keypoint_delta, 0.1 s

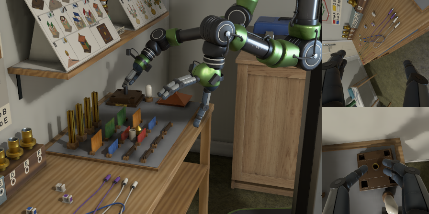R -149 691 2019, -56 81 17, 31 1 95, 34, tips 0 -26 145, 12 24 147, -12 25 147. L 54 511 1269, -64 71 -31, 64 71 31, 126, tips 0 75 145, 12 -74 147, -12 -74 147. Base. Camera 790, 0 37 93, 100 0 0

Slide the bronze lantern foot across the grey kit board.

R500500500498500496500500504t500500500i500500500m500500500 L500500500500500500500500500 B500500500
